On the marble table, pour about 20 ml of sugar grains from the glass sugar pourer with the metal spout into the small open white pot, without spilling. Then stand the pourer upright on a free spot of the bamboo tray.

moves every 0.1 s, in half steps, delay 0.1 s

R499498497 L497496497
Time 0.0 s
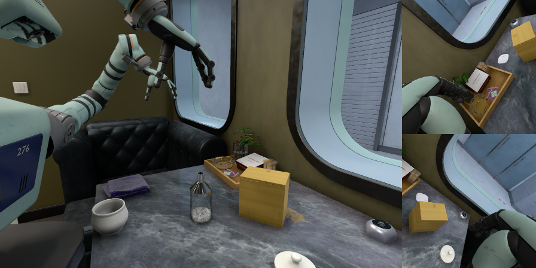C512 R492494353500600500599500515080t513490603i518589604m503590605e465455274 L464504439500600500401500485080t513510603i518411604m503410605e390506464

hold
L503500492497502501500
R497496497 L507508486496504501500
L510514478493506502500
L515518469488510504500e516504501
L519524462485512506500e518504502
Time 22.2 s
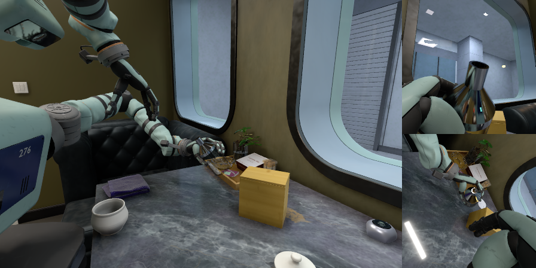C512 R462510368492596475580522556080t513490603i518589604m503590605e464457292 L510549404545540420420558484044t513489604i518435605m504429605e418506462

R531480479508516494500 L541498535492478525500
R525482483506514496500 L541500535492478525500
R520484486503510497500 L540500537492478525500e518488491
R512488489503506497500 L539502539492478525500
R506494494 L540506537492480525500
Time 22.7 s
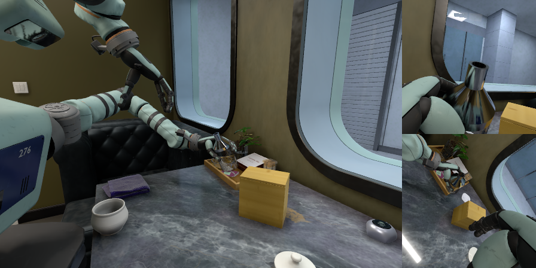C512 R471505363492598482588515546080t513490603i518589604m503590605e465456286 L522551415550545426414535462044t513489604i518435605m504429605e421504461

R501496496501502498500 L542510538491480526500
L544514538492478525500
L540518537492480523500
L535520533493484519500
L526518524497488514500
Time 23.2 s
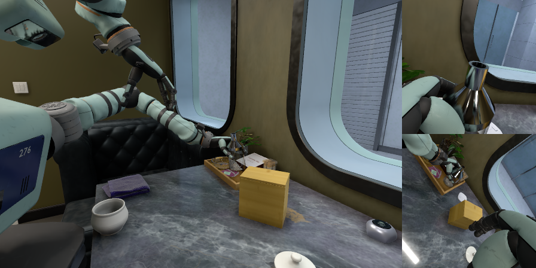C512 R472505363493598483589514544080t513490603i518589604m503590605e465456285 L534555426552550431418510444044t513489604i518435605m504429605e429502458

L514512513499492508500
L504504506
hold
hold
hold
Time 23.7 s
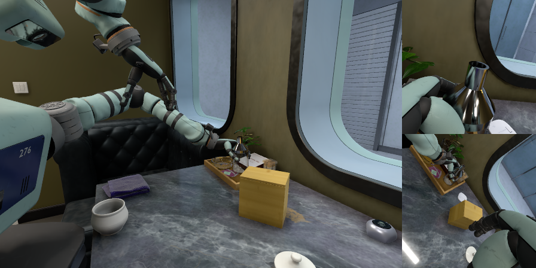C512 R472505363493598483589514544080t513490603i518589604m503590605e465456285 L539559430553552433421503439044t513489604i518435605m504429605e433502456

hold
hold
hold
L497496497
L497504497499500502500
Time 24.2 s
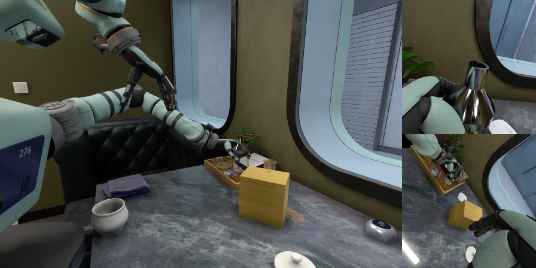C512 R472505363493598483589514544080t513490603i518589604m503590605e465456285 L539559430553552433421503439044t513489604i518435605m504429605e433502456

L497516497
L499524497
L499524497t504466491m500514497
L499522497
L497520497
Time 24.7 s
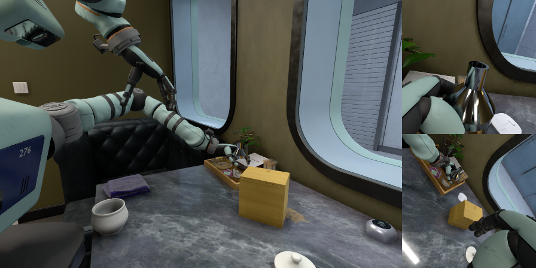C512 R472505363493598483589514544080t513490603i518589604m503590605e465456285 L539565430552553433421502439044t513489604i518435605m504429605e434506456

L497512497
L497504497
L497500497
hold
L499494497
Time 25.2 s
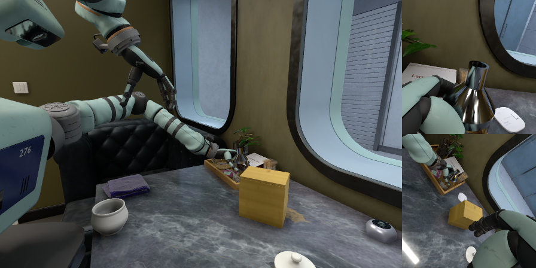C512 R472505363493598483589514544080t513490603i518589604m503590605e465456285 L538569430553553433421502439044t514489604i518435605m504429605e435509456

hold
hold
Lt502477496i499514498m500509499
L497496497t500495500i500503500m500502500
Lt500501500i500499500m500499500
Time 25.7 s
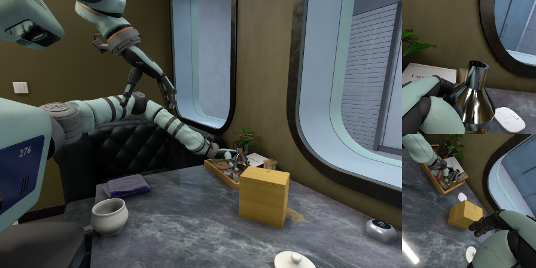C512 R472505363493598483589514544080t513490603i518589604m503590605e465456285 L539569430553553433421502439045t514489604i518434605m504429605e435509456

Lt500501500i500499500m500498500
Lt500501500i500498500m500498500
Lt500502500i500498500m500497500
Lt500507500i500493500m500494500
Lt500511500i500487500m500489500
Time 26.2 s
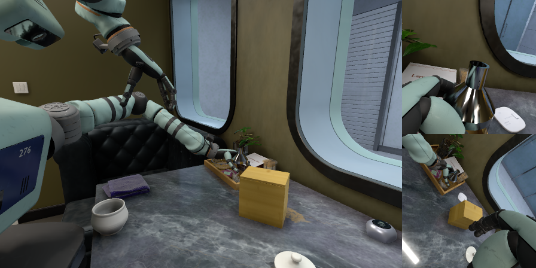C512 R472505363493598483589514544080t513490603i518589604m503590605e465456285 L539569430553553433421502439051t514492604i518431605m504426605e435509456

Lt499514500i500487501m500485500
Lm500490500
Li500495500m500496500
Lt500501500m500502500
L496494499
L492488504
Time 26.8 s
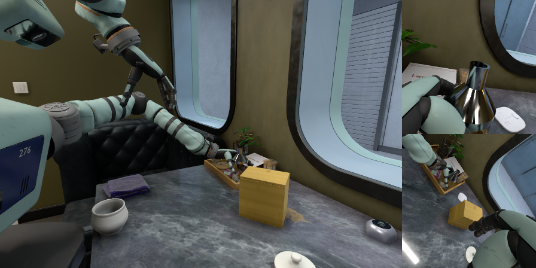C512 R472505363493598483589514544080t513490603i518589604m503590605e465456285 L539569430553553433421502439080t512507604i518416606m504413606e435509456

L485480514
L474468525
L467456533
L466450537
L467446535
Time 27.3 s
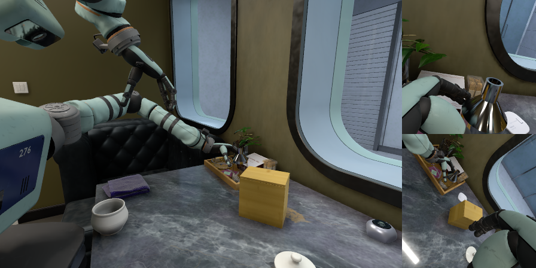C512 R472505363493598483589514544080t513490603i518589604m503590605e465456285 L534563436553553433421502439079t513507604i518415606m504415606e427507459

L470442532
L471442528
L474446525
L481452519
L488464511
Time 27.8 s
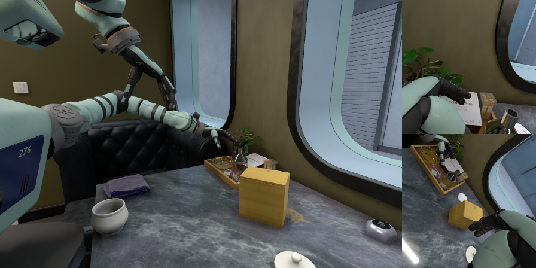C512 R472505363493598483589514544080t513490603i518589604m503590605e465456285 L526549446552553433421502439079t513507604i518415606m504415606e413507463

L493478502
L496488499
hold
hold
hold
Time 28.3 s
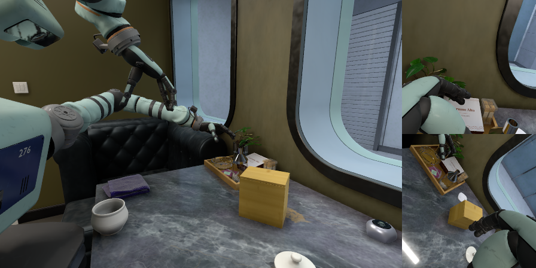C512 R472505363493598483589514544080t513490603i518589604m503590605e465456285 L524545448553553433421502439079t513507604i518415606m504415606e410506464

hold
hold
hold
hold
hold
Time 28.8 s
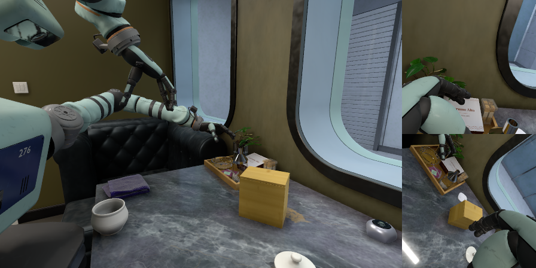C512 R472505363493598483589514544080t513490603i518589604m503590605e465456285 L524545448553553433421502439079t513507604i518415606m504415606e410506464

hold
hold
hold
hold
hold
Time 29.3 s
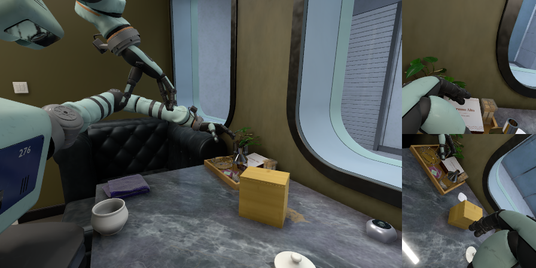C512 R472505363493598483589514544080t513490603i518589604m503590605e465456285 L524545448553553433421502439079t513507604i518415606m504415606e410506464

done
